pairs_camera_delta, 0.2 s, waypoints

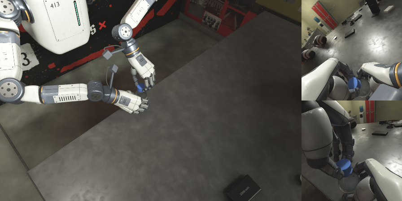R -44 -10 891, 33 -5 94, 84 46 -27, 46, tips 15 14 124, 21 75 125, 4 76 125, -12 72 122, -28 72 109. L -40 -59 827, -8 62 78, -81 -50 31, 24, tips 16 -26 124, 20 -66 125, 5 -66 125, -12 -60 122, -28 -61 109. Camera 757, 8 -62 -78

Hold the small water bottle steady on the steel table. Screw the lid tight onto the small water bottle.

R: position x=+1 y=+1 z=-2 rotation rx=+0.1 ry=-0.1 rz=+0.1 grip=-15 thumb thumb_x=+3 thumb_y=+36 thumb_z=-9 index index_x=-1 index_y=-18 index_z=-4 middle middle_x=+0 middle_y=-11 middle_z=-3 ring ring_x=+0 ring_y=-3 ring_z=-1 little little_x=+0 little_y=+0 little_z=+0 | L: position x=-1 y=-1 z=+5 rotation rx=-3.0 ry=+24.5 rz=+32.3 grip=-14 thumb thumb_x=+1 thumb_y=-31 thumb_z=-12 index index_x=+0 index_y=+21 index_z=-8 middle middle_x=+0 middle_y=+11 middle_z=-4 little little_x=+0 little_y=+0 little_z=+0
